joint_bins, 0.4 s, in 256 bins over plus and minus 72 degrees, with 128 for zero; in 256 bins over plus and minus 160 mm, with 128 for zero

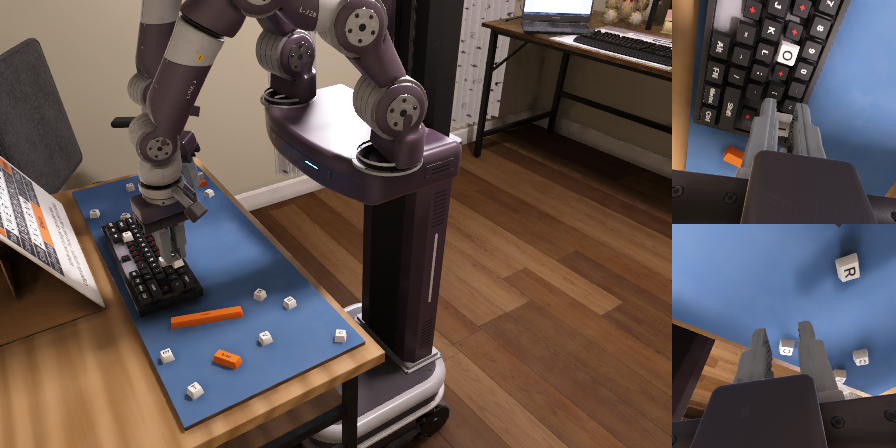R joints -7 20 28 112 -4 31 -30, 334 -162 831, -20 -6 -98, 65 -76 -8, 25. L joints -12 27 26 95 10 30 -80, 447 86 839, 1 -9 -100, -99 -11 0, 15. Torso joints 643. Base. Camera 623 906 1399, -45 -71 -54, -84 54 -1

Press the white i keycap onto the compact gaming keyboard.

135 122 138 140 117 117 160 69 114 138 125 117 127 132 132 32 128 128 128 128
